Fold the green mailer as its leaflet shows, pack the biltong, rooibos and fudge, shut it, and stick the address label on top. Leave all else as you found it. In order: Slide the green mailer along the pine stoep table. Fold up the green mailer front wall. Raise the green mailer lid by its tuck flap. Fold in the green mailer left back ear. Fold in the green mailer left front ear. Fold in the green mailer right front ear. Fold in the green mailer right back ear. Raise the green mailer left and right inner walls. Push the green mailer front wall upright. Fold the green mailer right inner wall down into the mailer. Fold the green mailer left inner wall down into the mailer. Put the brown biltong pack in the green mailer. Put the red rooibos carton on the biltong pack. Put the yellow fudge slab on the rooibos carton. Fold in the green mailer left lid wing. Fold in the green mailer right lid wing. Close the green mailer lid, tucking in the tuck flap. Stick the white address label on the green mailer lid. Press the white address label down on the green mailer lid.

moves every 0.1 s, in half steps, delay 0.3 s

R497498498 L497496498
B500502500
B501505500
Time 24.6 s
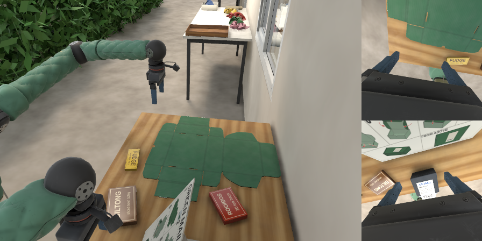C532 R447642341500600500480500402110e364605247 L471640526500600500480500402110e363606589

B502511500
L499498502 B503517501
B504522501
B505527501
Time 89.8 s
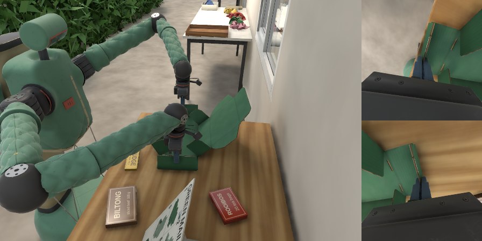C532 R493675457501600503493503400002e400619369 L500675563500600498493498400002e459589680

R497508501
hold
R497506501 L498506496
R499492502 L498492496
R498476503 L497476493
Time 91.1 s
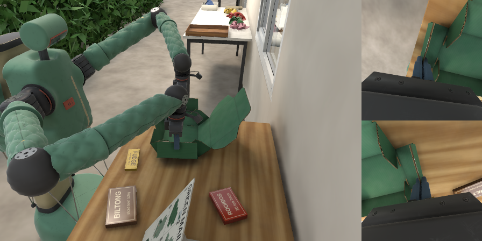C532 R494660465500599489493489401002e409608377 L499660554501599511494511401002e462576666

R500492539 L497492464
R499498526 L497498479
Re508502506
L498502496498500499500
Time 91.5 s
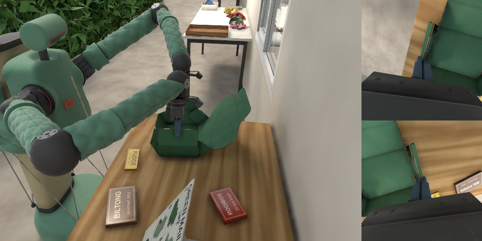C532 R494655475499598481493481402002e418603385 L498655544501598519494519402002e465570652

hold
hold
R499504497500500500500 L498504506498500499500
R498508489497500501500 L499508516500500500500
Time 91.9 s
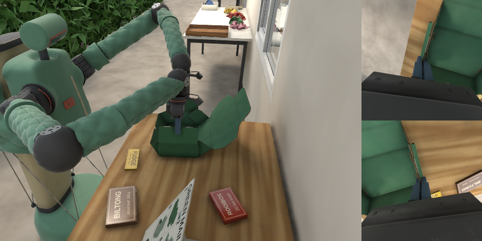C532 R494655476499598482493482402002e418602386 L498655543501598519494519402002e465570651

R498514474 L500514532
R497520462503500499500 L500520543496500499500
R496528452514500500500 L501528552486500500500e489536563
R495532451526500498500 L501532552476500500500
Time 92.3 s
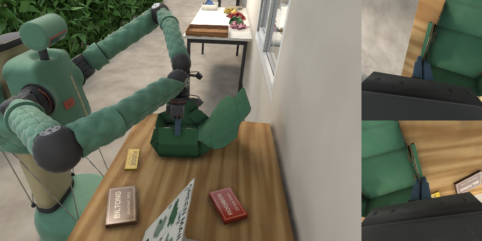C532 R494656473499598480494480402002e417602385 L499656546501598520493520402002e465570653

R496530456536502497500 L501530544464500503500
R497524469540500498520 L501524537460500502520
R498518484527500499500 L500518522472500503500
R498510496509500501530 L498508506489500502534
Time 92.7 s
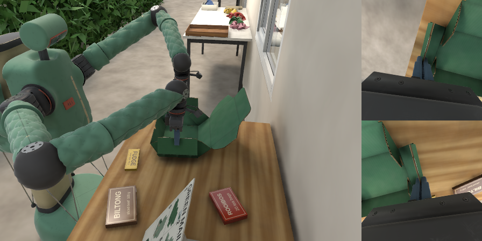C532 R493661462500600495493495400002e406611374 L499661556501600506493506400003e460579671

R497490501497502501500e510492507 L497492501502500501500
R496472502493502500510e515480513 L496472499507498500512
R497440505491500499500e519470518 L497440498508498498500e501466474
R493422510494504498500e518466517 L499422497508504498508e498462474
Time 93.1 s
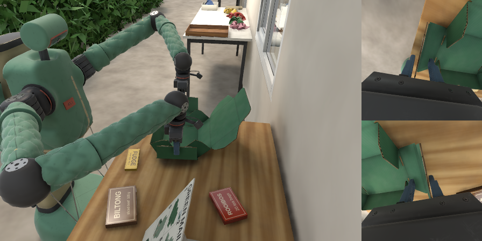C532 R494664460500600506493506400036e401615371 L500664558499600494493494400037e458585679

R474440531502530494500 L509440487502530497500e508484477
R455474552509556487496 L519472479496556495508e522514479
R447490563515570481500 L527490475494568494500e528528480
R445492564518574481494 L528492473494570494508e528528480
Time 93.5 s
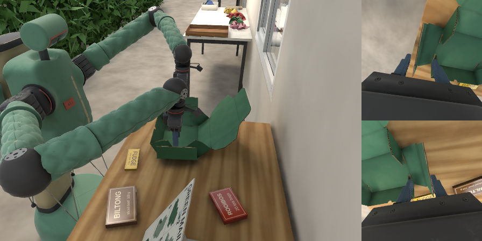C532 R491651463503600502484503401046e401608372 L500651557501600499485499401055e457578675

R446498562517570482500 L524494472494568494500e527530482
R443502563518572481500 L524494472493570493508e527532482
R444510561518572481500 L524500472493570493500e527534482
R445518559518572483497 L525506474492570494508e528536480
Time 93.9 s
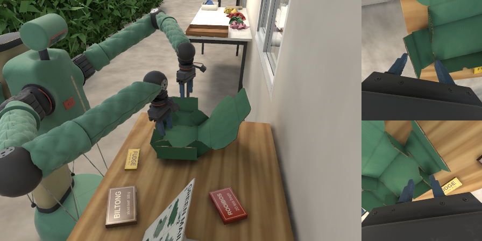C532 R480650477519598507438518423040e397606370 L506649551503600494438497421071e461582673

R445526559518572483500 L524514472493568496500
R450530556517568482500 L523520477494566494508
R462546549516560484500 L521524476493568493500e529544479
R475558544513552487500 L521526476493564493500e527542477
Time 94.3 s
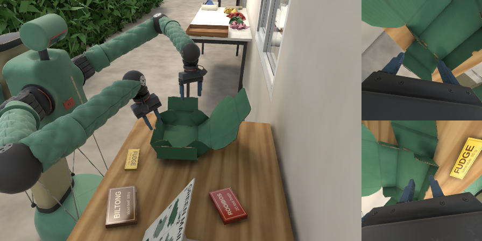C532 R469654489536593504412536469037e399604372 L512651544502599487407497463087e466589670

R486544527507534493500 L514516483496544495500e522530479
R494514508502512497500 L504506493498516499500
hold
hold
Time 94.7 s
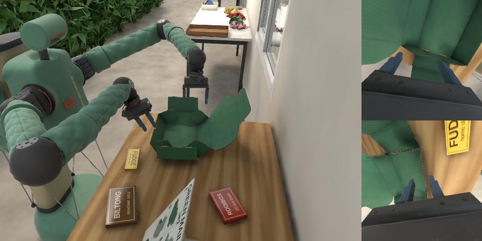C532 R464665498545589497411546505037e410605378 L516656539499599483400500506095e470596666

hold
hold
R501500503 L501498503
R502500501
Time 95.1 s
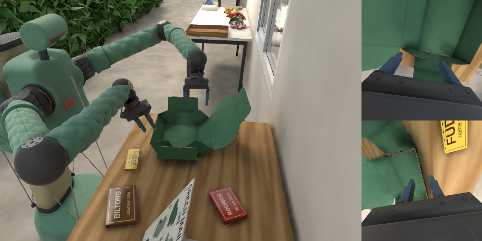C532 R463665498546589497411546506037e410605378 L516656539499598483400500507095e470596667

L498498503
hold
hold
hold
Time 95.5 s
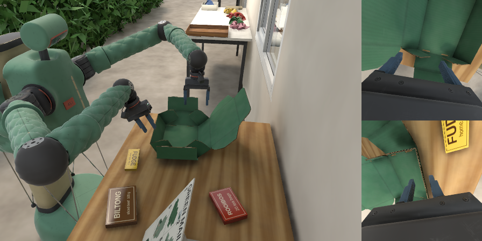C532 R464665498546589497411546506037e410606378 L516656540499598483400500506095e470596667

R504518501499502497495
R511540498501502496489
R518550498
R521544497499500497474e514530505
R514526500e511514505
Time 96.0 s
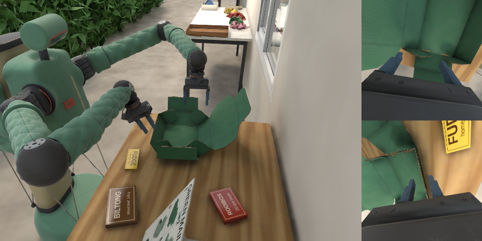C532 R465669498547588496412547507026e411608378 L516656540499598483400500506095e470596667

R504508501
R500506500
R502506501501500506500 L500498500
R507502500501500520500
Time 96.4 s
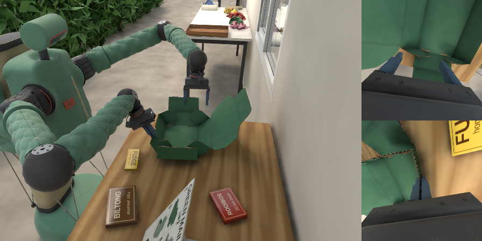C532 R468675497549587496413549506002e412611379 L516656540499598483400500507095e470596667

R513498499503500536500 L500500500
R517496500504500544500 L504512498
R517498500503500546500 L505526496500502500500
R517500500501500544500 L502536497
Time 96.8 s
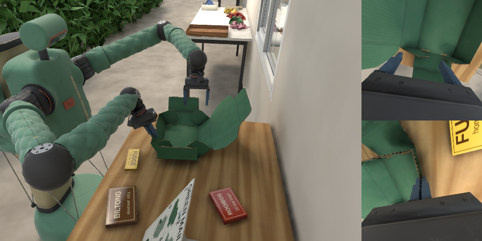C532 R470674497537593497407537507002e413610379 L516657540499598483400500506095e470597667

R516502501502500540500 L498538499
R509504501502500526500e522506517 L493530500e508516496
L487520501e505510496
L474508502e502508501
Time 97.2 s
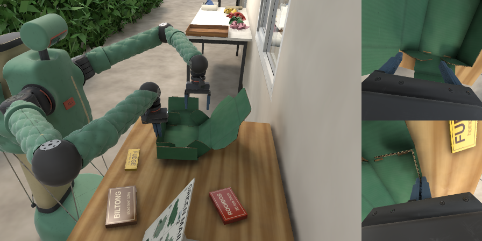C532 R474673497506600500400506507002e418610383 L517664539498598483400500507095e472600666

L462500503e498506506
L457498502e497504508
L454500503500500500500e498504506
L456504501e499504504
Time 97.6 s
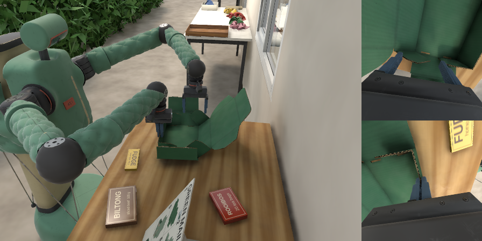C532 R474673497503600500400503507002e419610384 L513667539499598483400500507095e471600668

L456506501e499506504
L457508502e499508504
L459508504e501508503
L472508503
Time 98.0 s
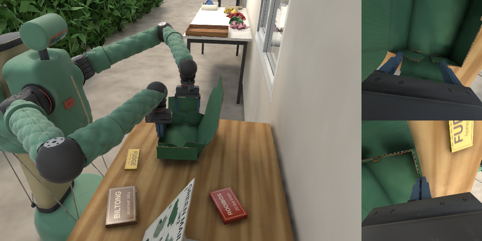C532 R474673497503600500400503507002e419610384 L503667540500598482400501507095e469599670

R496504502501500503513 L488508499
R497504501 L496508499
R497500501499500502517
R497486501 L497508501
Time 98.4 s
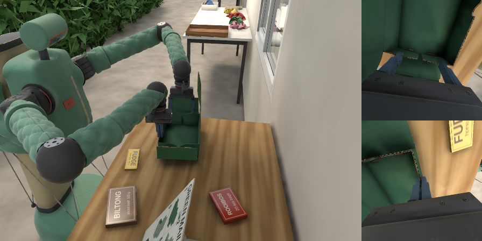C532 R474673497502600500400502507008e419610384 L498669540499598482400501507094e469600672

R497470501500500500504
R497442501
R498420496500496500505
R506428477503470495500
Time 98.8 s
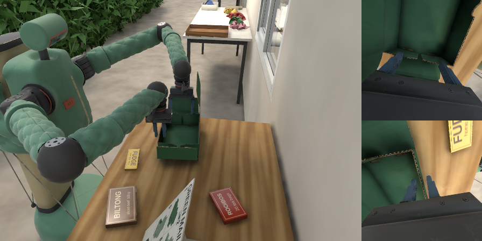C532 R474671497502600500400502507029e419609384 L498669540499598482400500507094e469600672

R513450456507440493504e461508469
R517464446508426491500e455520462
R518464445508424491505e457524464
R519466443508424491500e457528464
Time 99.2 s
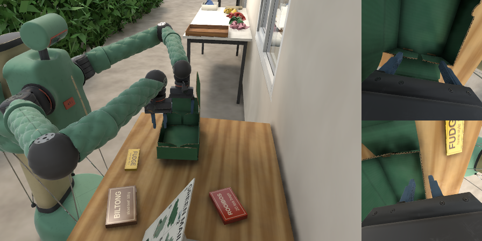C532 R476658492504600503401505485038e413606380 L498669540499598482400500507094e469600672

R523470441507426490504
R530474434507426490500
R537478428508424491505
R541484422508424491500e475530480
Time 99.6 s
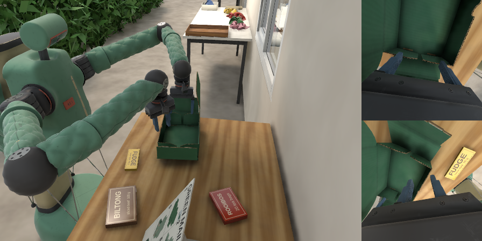C532 R480651479507599512425513435047e402611372 L498669540499598482400500507094e469600672

R544490417510428490505e477526484
R536506411522440489500
R524524408537456489504
R509542405550476490500
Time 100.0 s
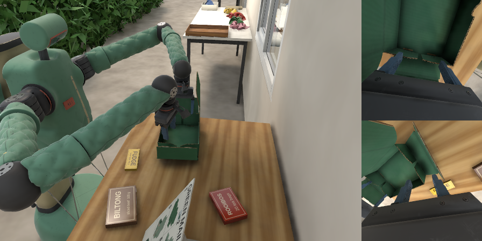C532 R489648462504597523472523407057e394617367 L498669540499598483400500507094e469600672

R500554415555492494500e417568463
R495564453544500496500e439552476
R498566499526502498500
R500558532
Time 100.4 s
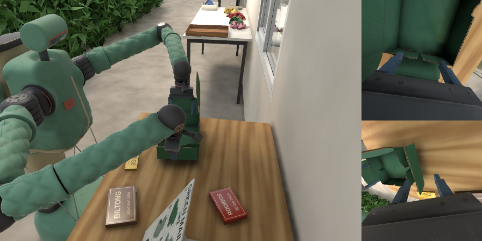C532 R492656442503584555494555416061e377631358 L498669540499598483400500507094e468600672

R502542543503500499500
R501522530
hold
hold
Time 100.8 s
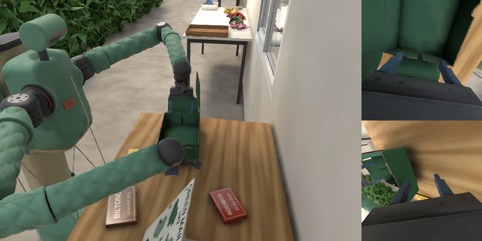C532 R492669445505577564494564424061e375637358 L498669540498598482400500507094e468600672

hold
R498496503
hold
R498496503
R497494505
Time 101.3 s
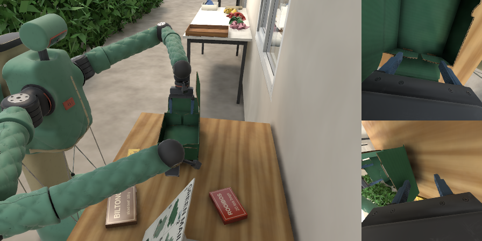C532 R492670446505577564494564424061e375637358 L498669540499598483400500507094e469600672

hold
hold
hold
R506500516
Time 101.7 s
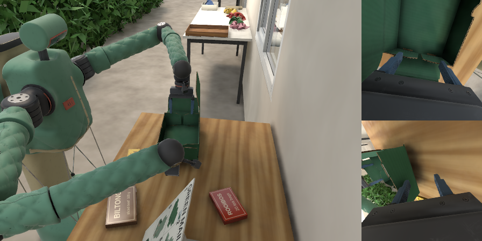C532 R492670447505577564494564424061e375637358 L498669540499598482400500507094e469600672

R512504532503498499500
R512502547516498498500
R506496552530500499500e519520508
R500486560530500499500e519518508
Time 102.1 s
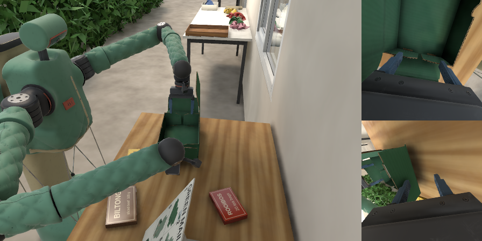C532 R493670450504576565495565424061e378638359 L498669540498598482400500507094e469600672

R500476568526500498500
R500478575517500500500
R501486573510500500500
R501494570498500499500
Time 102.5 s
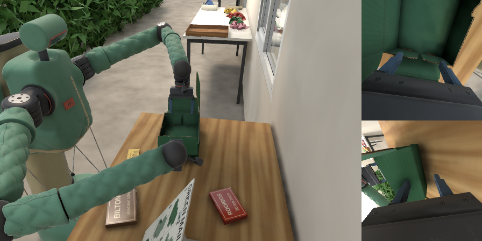C532 R494668462505562578496579438061e380641360 L498669540499598483400500507094e468600672

R501498563488500499500
R501504552480500501500e554480524
R500508539474500502494e549472524
R499510523467500502500e548466523 Le508506491
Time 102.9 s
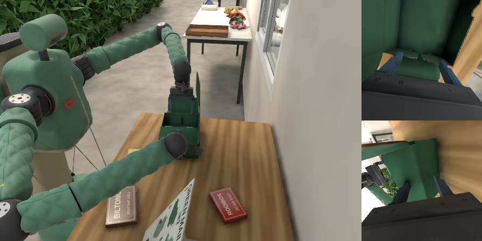C532 R495667477505562579496579438061e388642363 L498669540499598482400500507094e468600672

R499514516463500501500e549464524
R499510509473500501500
R499500504
hold
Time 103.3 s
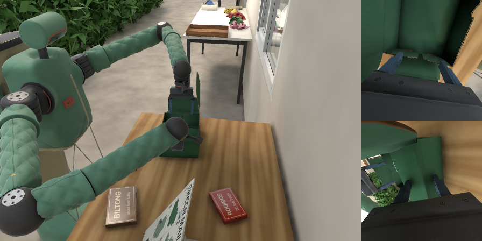C532 R495670482504578563495563422056e397634367 L498669540498598482400500507094e469600672

hold
hold
hold
R498510503481500499494
R498520503463500501485
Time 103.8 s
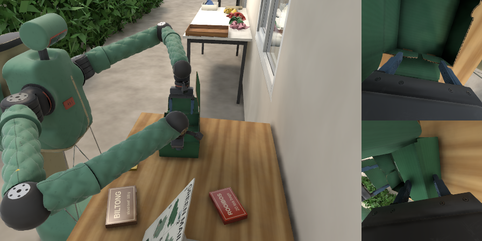C532 R496670482504581559495559420056e398633367 L498669540498598483400500507094e469600672

R498522503456500501500
R497522501456500501490e553464536
R499524494457500502486e552464538
R500522490457500500481e549464538
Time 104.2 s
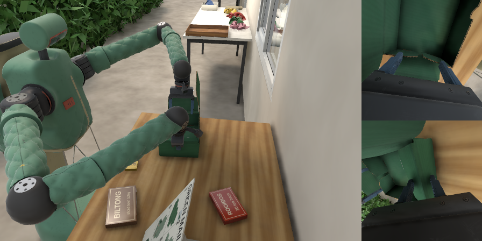C532 R495673482503591541494541409041e404628371 L498669540499598482400500507094e469600672

R503524485457504478500 L497510501
R507526486459504453491 L497512501
R506528487473504440500
R503528492489502442500 L498514499
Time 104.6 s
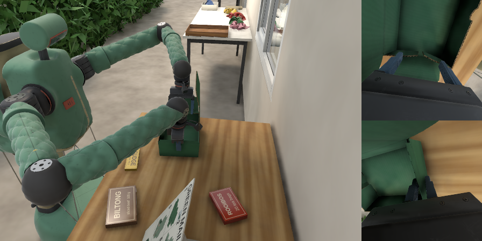C532 R496677480508599510494511401016e411619377 L498669540499598482400500507094e469600672

R498528492498500460497
R497526493
R499526494
R499526494
